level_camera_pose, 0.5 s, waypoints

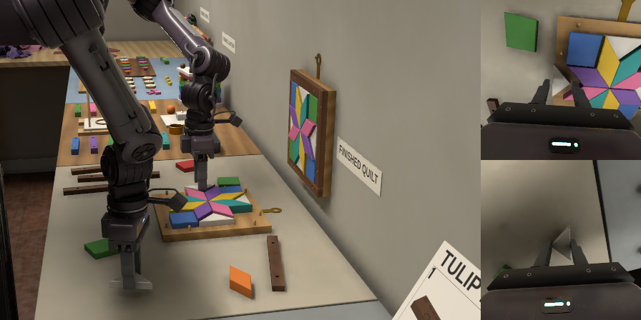R -184 562 1028, 0 100 0, -7 0 -100, 37. L -91 552 1474, 0 100 0, 22 0 -98, 44. Base. Camera 600, 0 32 95, 100 -1 0
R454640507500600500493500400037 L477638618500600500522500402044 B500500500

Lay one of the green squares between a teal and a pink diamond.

R455632523501600500465500406032 L474639632500600500522500402044
